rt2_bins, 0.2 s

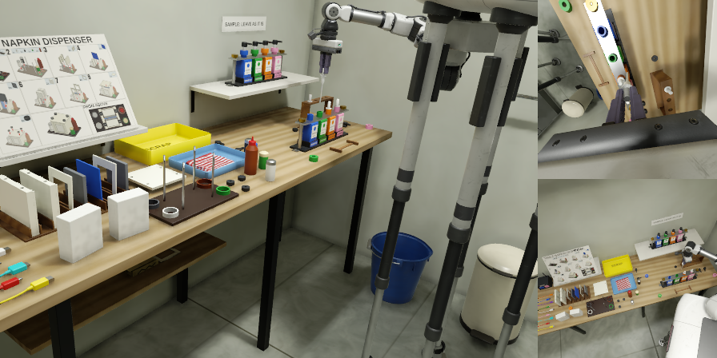R 668 212 285, 0 1 -100, 87 48 0, 10. Base. Camera -1061 1085 581, 86 -34 -38, -33 -94 8

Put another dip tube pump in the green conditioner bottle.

0 103 138 123 127 127 128 254 128 128 128
